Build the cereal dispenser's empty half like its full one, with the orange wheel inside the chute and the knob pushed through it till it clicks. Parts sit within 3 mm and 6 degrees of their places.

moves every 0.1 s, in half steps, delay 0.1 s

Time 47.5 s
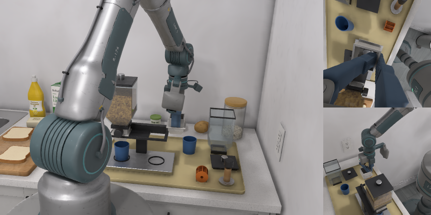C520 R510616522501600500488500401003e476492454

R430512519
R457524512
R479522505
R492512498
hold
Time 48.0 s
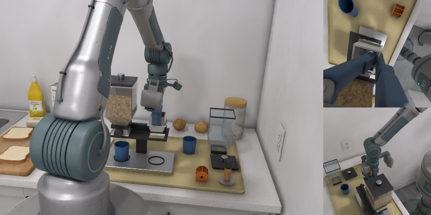C520 R498619526500600500488500401003e473493457

hold
R500502500498500501500
R501508502497500502500
R501518502
R499524498
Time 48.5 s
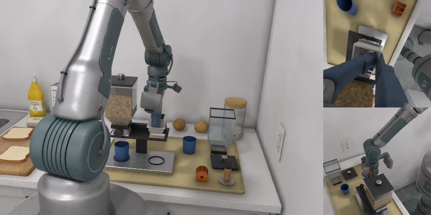C520 R498621526499600499488498401003e473495459

R498528497
R498526497
R501524497
R501520497
R499514496
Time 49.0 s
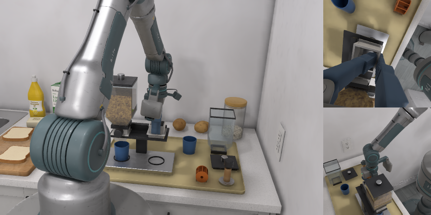C520 R498628527499600499488498401003e475498463

R498510497
hold
hold
hold
R499498496500500500510
R499498496500500500506
